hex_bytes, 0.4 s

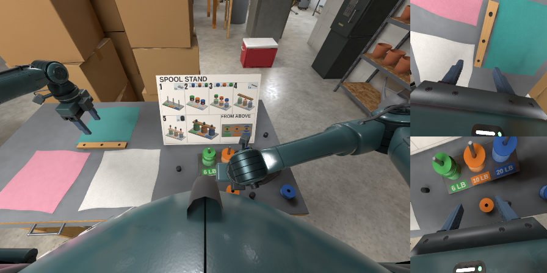R 85 477 227, 0 94 35, 100 0 0, 72. L -435 432 419, 1 100 -1, -1 1 100, 67. Base. Head 0 50. Camera 1388, 0 77 64, 100 0 0

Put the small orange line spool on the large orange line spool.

66D8AA95880080080057880080080080080080063A800800800800800
